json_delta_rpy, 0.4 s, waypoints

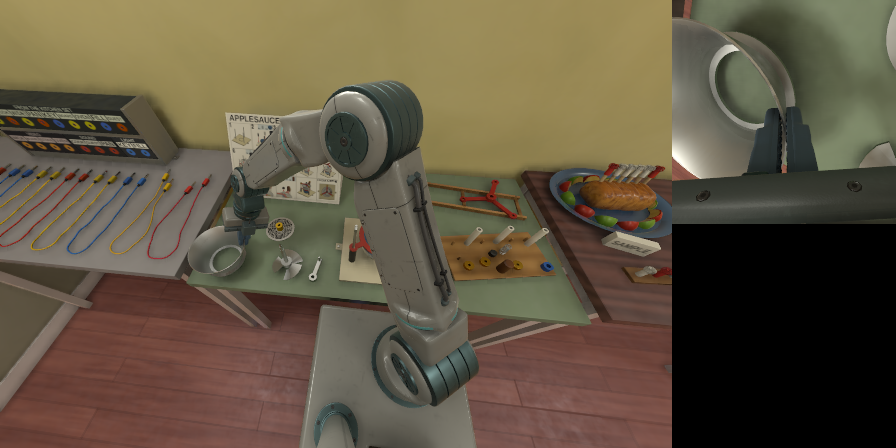R 314 477 79, -19 33 -92, 48 -79 -39, 4. Base. Camera -4 159 651, 58 7 -81, 12 -99 0

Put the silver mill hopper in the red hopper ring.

{"arm": {"position": {"x": 4.4, "y": -22.6, "z": 108.7}, "rotation": {"roll": 0.4, "pitch": 0.2, "yaw": -0.1}, "grip": 0.00}, "base": {"forward": 0.1, "left": 0.0, "turn_left": 0.0}}
